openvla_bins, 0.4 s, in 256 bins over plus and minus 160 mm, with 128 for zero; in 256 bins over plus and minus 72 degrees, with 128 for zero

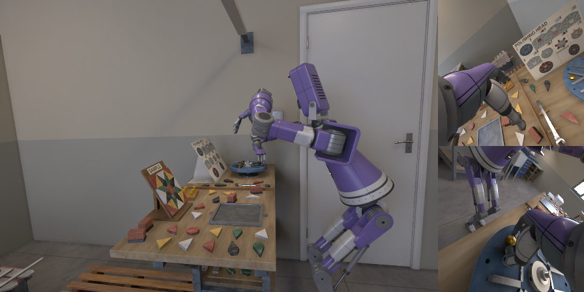R 301 131 1807, 4 99 14, 15 13 -98, 18, tips 17 24 107, 17 70 107, 6 43 74, -10 40 66. L 156 -86 1477, 5 99 15, 98 -2 -21, 96, tips 15 12 123, 21 -106 124, 4 -106 125, -13 -107 122. Base. Camera 480, -5 -99 -15

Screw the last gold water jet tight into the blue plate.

130 128 127 124 47 116 49 128 128 128 128 128 128 128 128 128 128 128 128 128 128 128 128 128 128 255 128 128 128 128 128 128 128 128 128 128 128 128 128 128 128
